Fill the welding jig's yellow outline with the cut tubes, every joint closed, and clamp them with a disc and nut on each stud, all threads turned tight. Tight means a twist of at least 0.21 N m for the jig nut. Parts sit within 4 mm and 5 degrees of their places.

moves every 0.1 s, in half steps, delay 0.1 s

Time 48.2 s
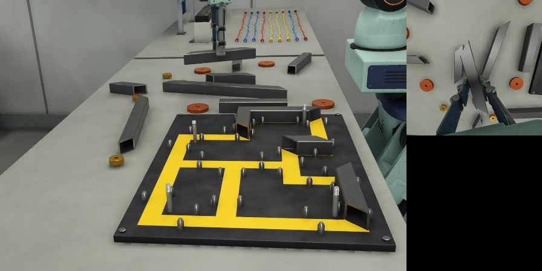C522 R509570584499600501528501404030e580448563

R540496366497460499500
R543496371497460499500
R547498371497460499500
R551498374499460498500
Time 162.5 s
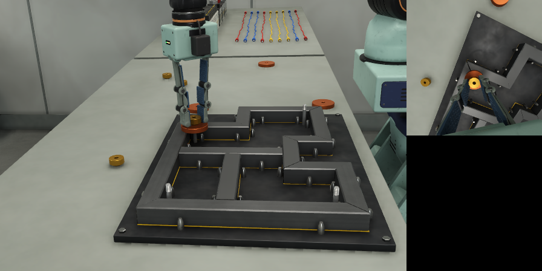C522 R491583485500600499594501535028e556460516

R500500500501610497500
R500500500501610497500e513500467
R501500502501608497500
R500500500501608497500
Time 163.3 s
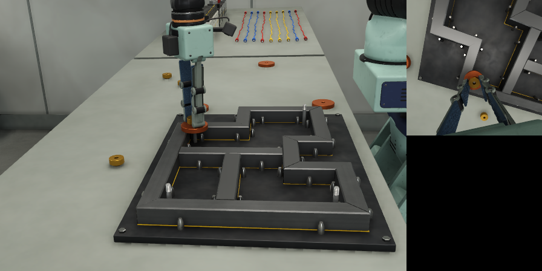C522 R491583485499600499525499403028e560460504

R500500500501608497500e510508466
R500500500501608497500
R500500500502610499500
R500500500502610499500
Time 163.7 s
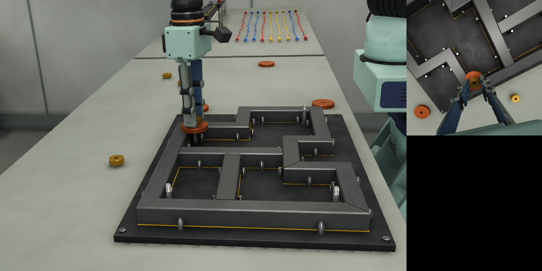C522 R491583486500600499445499417028e562462498

R500500500501608497500
R500500500501608497500e511514463
R500500500501610497500
R500500500503610496500
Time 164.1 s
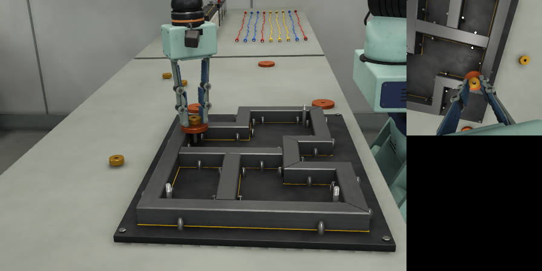C522 R491583486499600498401499484028e565464491

R500500500503610496500
R500500500501612497500
R500500500501614497500
R500500500501610497500e512522461
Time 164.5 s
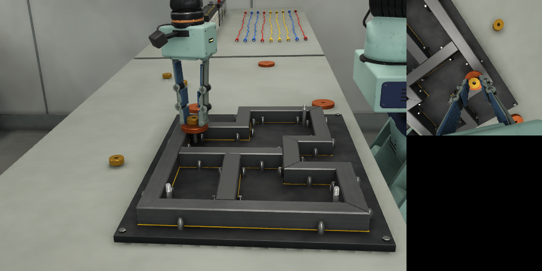C522 R491582486500600499422501563029e567468483

R500500500502600499500
R500500500502564499500
hold
hold
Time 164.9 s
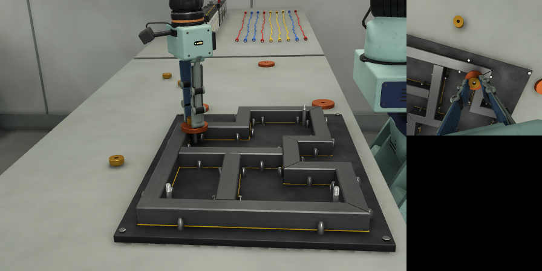C522 R491582486500600499461501592029e568471478

hold
R501500502500522500500
R501500502500538500500
R500500500499528498500
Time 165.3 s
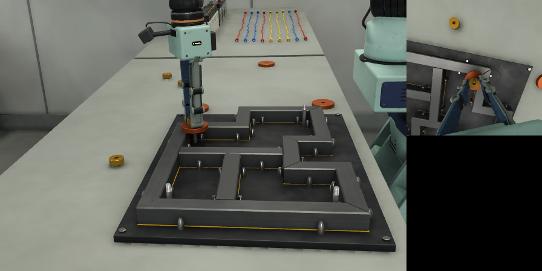C522 R491582486499600499474501596029e569471477

R500500500499512498500
R500500500500504500500
hold
R500500500500502500510
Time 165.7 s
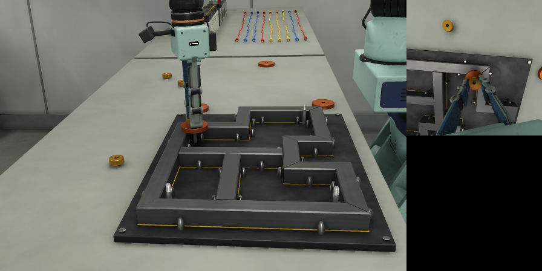C522 R491582486500600499478501598029e568472477

R500500500500502500509
hold
R500500500
R498496501
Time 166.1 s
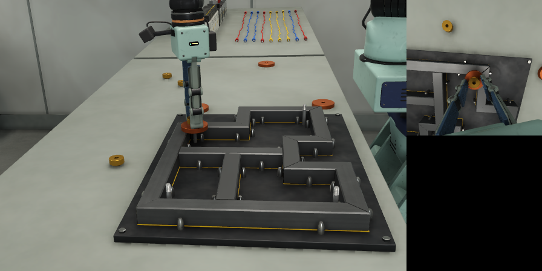C522 R491582486500600499479501598038e568472477

R500474504500498500500
R500454518500494500500
R502460562500480500500
R502480606500466500532
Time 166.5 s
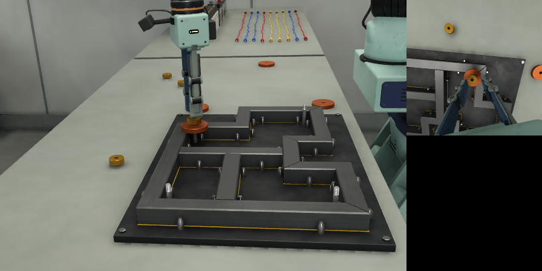C522 R491575492500600500472500596038e570468481

R501492627501458502500
R501498631501456502500e475478557
R503500631503456501500
R502502633503456501500
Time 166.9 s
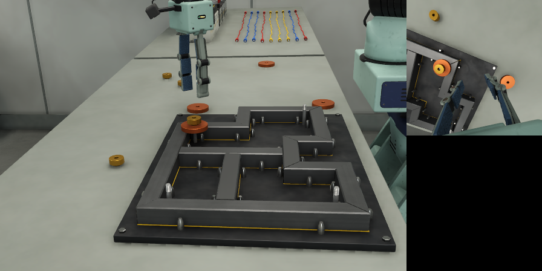C522 R491574520499600500443500582070e564462495

R502512629503458501500
R502526615503462501500
R502538580502474499500
R501540542500486500500
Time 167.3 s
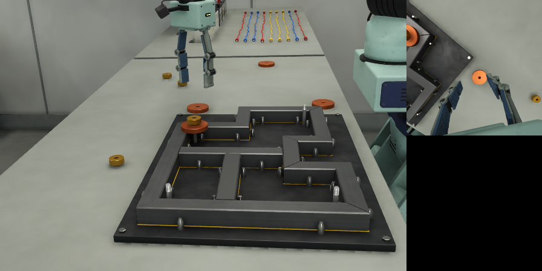C522 R492580545500600501423499564070e556462507

R499524516501494502500
R500508504
hold
hold
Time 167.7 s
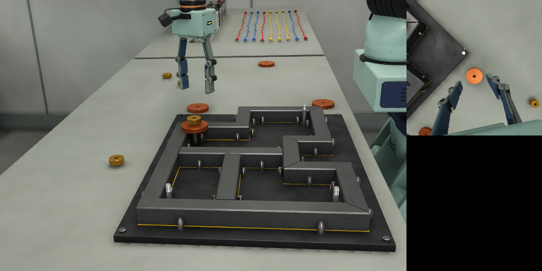C522 R492583547499600501421499561070e554463508

hold
hold
hold
R497500499
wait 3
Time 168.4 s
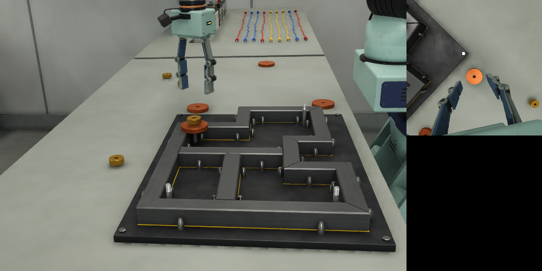C522 R492583547499600501421499562070e554463508

R500524500
R500550500
R498558501
R501548502
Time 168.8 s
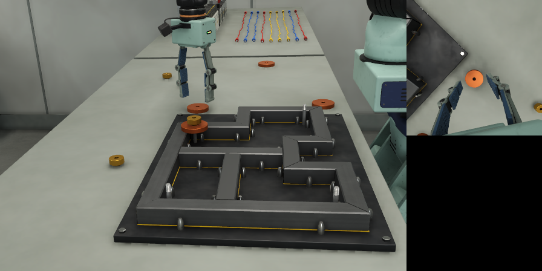C522 R491591547500600501421499562070e550467508

R503528501
hold
hold
R500500500500500500460
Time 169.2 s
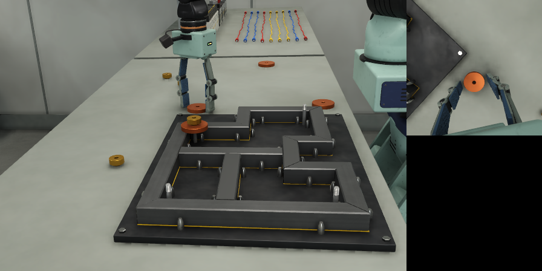C522 R492595547499600501421499562070e548469508

R500500500500500500460
R500500500500500500460
R500500500500500500460
R500500500500500500490
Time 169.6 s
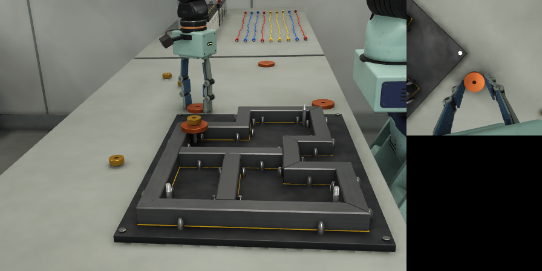C522 R492595547499600501421499562054e548469508

R500500500500500500490
R500500500500500500490
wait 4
R500472500
R499440494500498500500
R497416468500486500500
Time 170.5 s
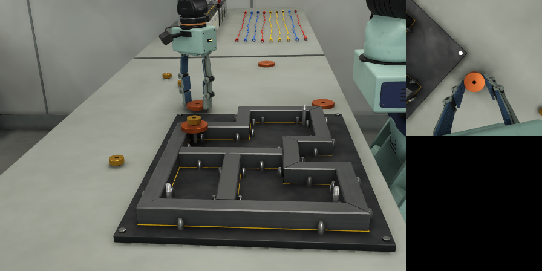C522 R492589546499600501421499561054e552466508

R496412437500470500500
R492432403502454499500e551474472
R490458377501444497500e538488465
R489484367499440498500e524498468
